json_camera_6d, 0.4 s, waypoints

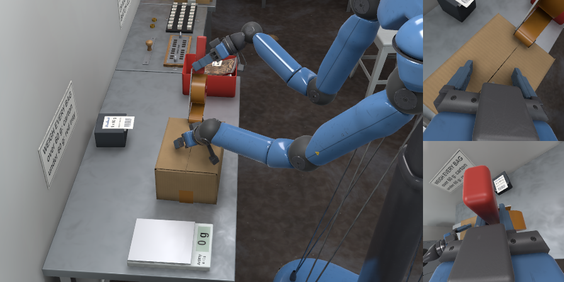R -51 -268 1862, -85 47 22, 9 -28 95, 26. L -73 -1 1787, -32 13 94, 90 -26 34, 90. Base. Camera 2112, 2 -77 -64
{"right": {"position": [-0.051, -0.268, 1.862], "rotation": [-0.515, -0.833, -0.200, 0.090, -0.285, 0.954], "gripper": 0.026}, "left": {"position": [-0.073, -0.001, 1.787], "rotation": [-0.290, -0.957, 0.030, 0.902, -0.263, 0.344], "gripper": 0.090}, "base": [0.000, 0.000, 0.000]}

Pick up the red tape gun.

{"right": {"position": [-0.057, -0.246, 1.831], "rotation": [-0.525, -0.803, -0.281, 0.089, -0.381, 0.920], "gripper": 0.000}, "left": {"position": [-0.071, 0.005, 1.793], "rotation": [-0.297, -0.954, 0.045, 0.902, -0.264, 0.342], "gripper": 0.090}, "base": [0.000, 0.000, 0.000]}
